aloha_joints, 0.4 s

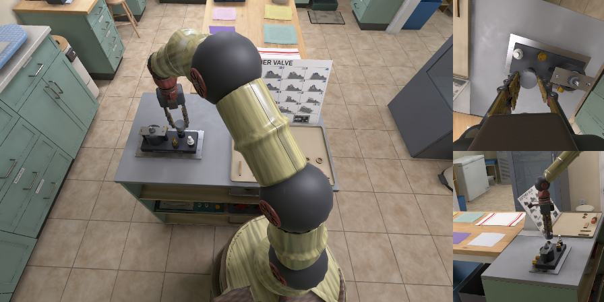R joints -16 23 26 77 0 54 -161, 650 174 142, -1 -1 -100, 6 100 -1, 42. Torso joints 266. Camera 45 173 861, 49 -17 -86, -32 -95 0
[-0.273, 0.401, 0.458, 1.350, -0.006, 0.942, -2.802, 0.32, 0.266]

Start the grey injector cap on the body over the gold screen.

[-0.280, 0.424, 0.462, 1.336, 0.000, 0.922, -2.796, 0.29, 0.266]
